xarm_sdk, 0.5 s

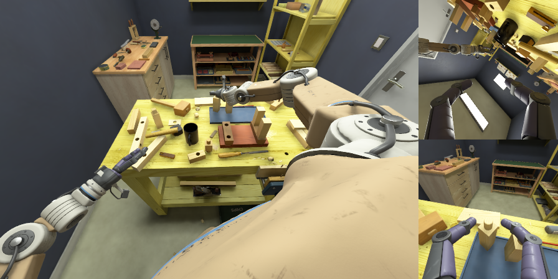R 633 -591 1064, 81 -41 -41, -45 -89 0, 45, tips 0 -30 146, 0 31 147. L 462 -58 1101, 31 -95 0, 75 24 -61, 60, tips 0 39 146, 0 -38 146. Base. Head -40 48. Camera 76 -53 1496, 51 -43 -74, -64 -77 0
right.set_servo_cartesian([632.9, -591.2, 1063.7, -179.9, -66.0, -27.0])
right.set_gripper_position(306)
right.move_thumb(0.0, -30.5, 146.4)
right.move_index(0.0, 31.4, 146.6)
left.set_servo_cartesian([462.0, -57.7, 1101.3, -90.0, 52.3, -162.0])
left.set_gripper_position(407)
left.move_thumb(0.0, 38.9, 145.7)
left.move_index(0.0, -38.1, 146.3)
base.move(0.0, 0.0, 0.0)
head.move(-39.9, 47.9)

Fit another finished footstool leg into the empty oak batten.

right.set_servo_cartesian([650.9, -599.6, 1030.0, -180.0, -66.0, -27.0])
right.set_gripper_position(181)
right.move_thumb(0.0, -19.2, 146.4)
right.move_index(0.0, 22.5, 146.6)
left.set_servo_cartesian([462.8, -57.7, 1100.8, -90.0, 52.2, -162.0])
left.set_gripper_position(410)
left.move_thumb(0.0, 39.7, 145.7)
left.move_index(0.0, -38.3, 146.2)
base.move(0.0, 0.1, 0.0)
